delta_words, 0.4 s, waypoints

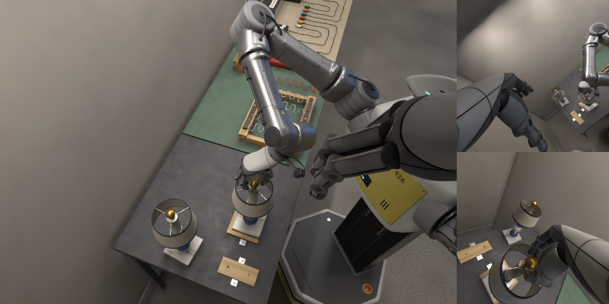R 72 826 461, 4 100 1, -100 4 -5, 34, tips 15 26 134, 26 76 136, 7 76 135, -11 44 71. L 149 249 128, 0 100 0, 89 0 -46, 104, tips 9 10 133, 25 -112 135, 6 -113 135, -11 -113 131. Base. Camera 1915, -1 82 58, 100 1 0

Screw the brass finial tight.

R up 1 away 2 tipnear 1 ccw 46 close 1t500500500m500500500r500500500 L left 1 away 1 B500500500
